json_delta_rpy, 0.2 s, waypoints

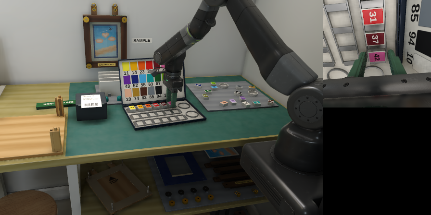R 607 237 825, 0 0 -100, 99 11 0, 43. Base. Camera -512 598 1382, 86 -25 -45, -25 -97 5

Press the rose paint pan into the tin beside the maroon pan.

{"arm": {"position": {"x": 0.2, "y": 0.0, "z": -0.1}, "rotation": {"roll": 0.0, "pitch": 0.2, "yaw": -0.6}}, "base": {"forward": -0.3, "left": 0.4, "turn_left": 0.0}}
